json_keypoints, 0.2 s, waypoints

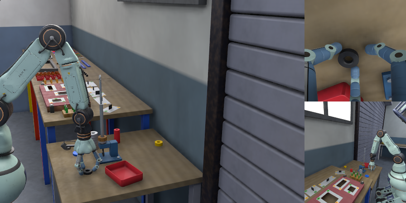R 274 -145 14, 0 0 -100, 87 48 0, 49, tips 0 -35 146, 25 14 145, -30 17 146. Base. Camera -319 -1431 753, 57 77 -29, 80 -60 0
{"arm": {"points": [274.0, -145.2, 134.2, 243.6, -162.2, 14.2, 304.3, -128.6, 14.1], "thumb": [0.0, -35.3, 146.0], "index": [24.7, 14.2, 145.1], "middle": [-29.9, 17.0, 146.0]}, "base": [0.0, 0.0, 0.000]}

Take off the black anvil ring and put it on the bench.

{"arm": {"points": [274.3, -145.4, 135.0, 239.1, -164.8, 15.1, 309.0, -126.1, 14.9], "thumb": [0.0, -36.6, 147.1], "index": [29.5, 17.2, 146.0], "middle": [-36.2, 20.9, 147.0]}, "base": [-0.1, -0.1, 0.000]}
